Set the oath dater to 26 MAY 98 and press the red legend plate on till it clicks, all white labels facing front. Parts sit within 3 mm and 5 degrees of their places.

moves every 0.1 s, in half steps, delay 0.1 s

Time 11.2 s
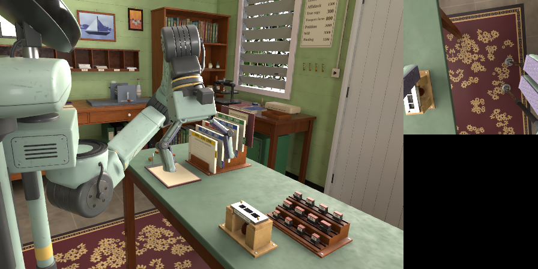C516 R504555382520594472410507457120e475544475

hold
B502501505
B509503516
B518505533
B527508548
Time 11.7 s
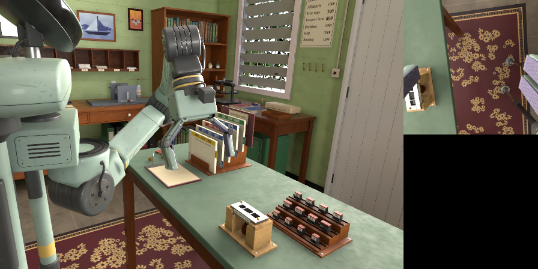C516 R506555387521594473411507455120e474544477

B533511561
B536513568
B538514573
B537513570
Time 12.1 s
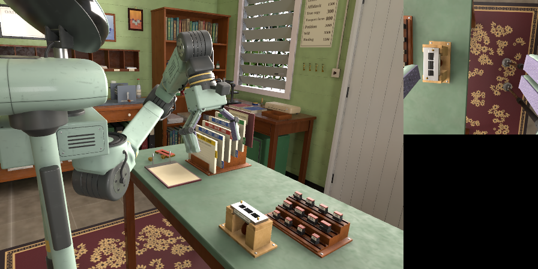C516 R514555418525594477420507440120e468544499

B534512563
B528510553
B521507540
B512504523
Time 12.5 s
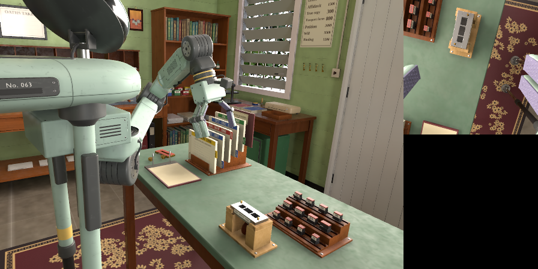C516 R517555450529594481432506427120e457544523

hold
hold
hold
hold
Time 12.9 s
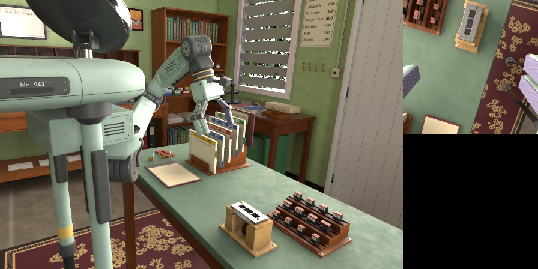C516 R517555454529594482434507426120e453544528

hold
R519508495507502502460
R542520487516506504460
R567534478518506499460
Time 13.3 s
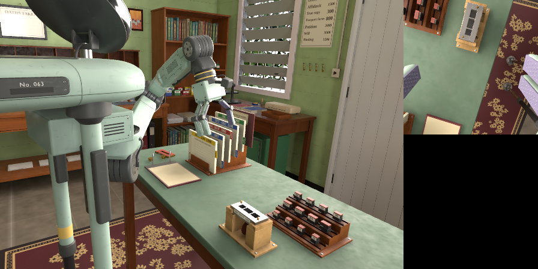C516 R519556454528595485433508427117e454543527

R579546477516506489460e555486481
R585554477514506482460e570518491
R584558475510508477460e568534498
R586562474507508473460e552534500
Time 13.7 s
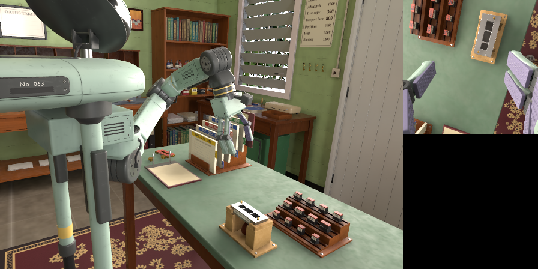C516 R538567448536593495431523432080e471542523

R582562476505508472462
R581566476502508470500
R579568479503508472500
R579572479504508482500
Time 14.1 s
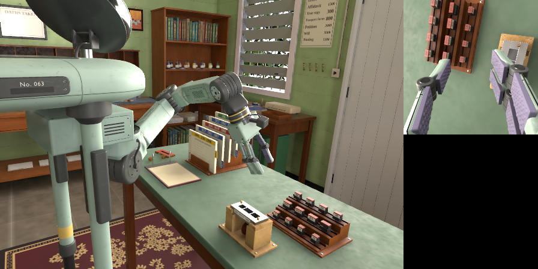C516 R552579444551586496432536436048e476546523

R575572480503508497500
R576580481503508512500
R569580486506508523500
R553570490508508531500
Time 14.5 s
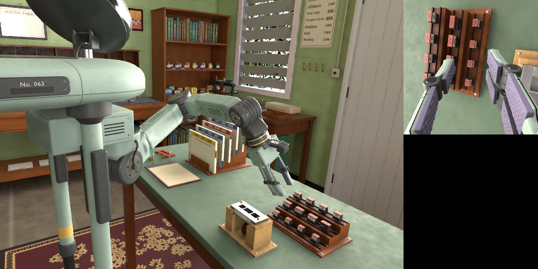C516 R568595440549587496428537441042e487550520

R533552493508506531500
R516530498504504522500
hold
hold
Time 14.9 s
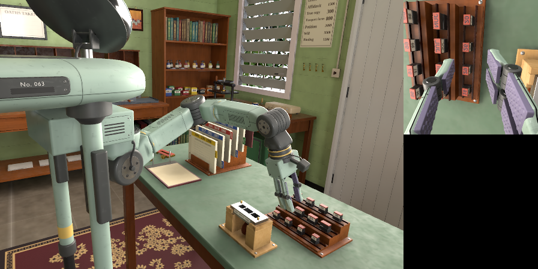C516 R574604439532595498420526445042e499553512

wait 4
R499500498
hold
hold
hold
R511514501501500510478
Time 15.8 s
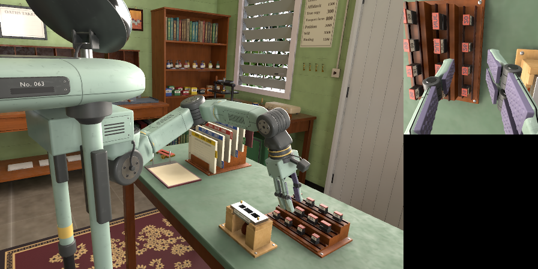C516 R574604439532595498420526445042e499553512

R523530502502502522500
R536548503503502528500
R540556504503502528500
R536562503501500527500
